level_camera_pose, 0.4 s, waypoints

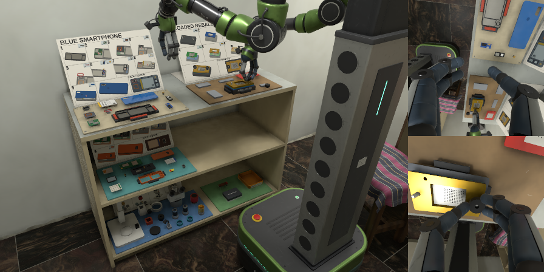R 213 543 1455, 5 100 4, 71 -6 70, 17, tips 0 -18 145, 12 16 146, -12 16 146. L -139 351 1195, 0 100 0, -52 1 85, 39, tips 0 28 145, 12 -28 147, -12 -28 146. Base. Camera 1365, 0 52 86, 100 0 0
R553636614505600504571494570017t500500500i500500500m500500500 L465588549500600500448501585039t500500500i500500500m500500500 B500500500

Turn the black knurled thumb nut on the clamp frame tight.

R553635614504600499597495478002t500513495i500491496m500492497
